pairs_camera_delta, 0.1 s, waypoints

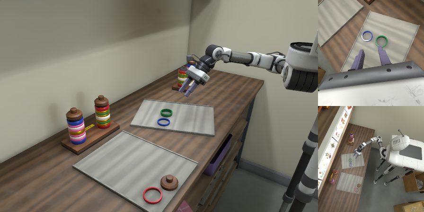R 118 -65 1082, -60 79 11, -42 -44 79, 40. Base. Camera 588, 3 -88 -47

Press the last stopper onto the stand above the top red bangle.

position x=-10 y=+32 z=-44 rotation rx=-0.1 ry=-0.6 rz=-0.3 | base forward=+0 left=+0 turn_left=+0.0
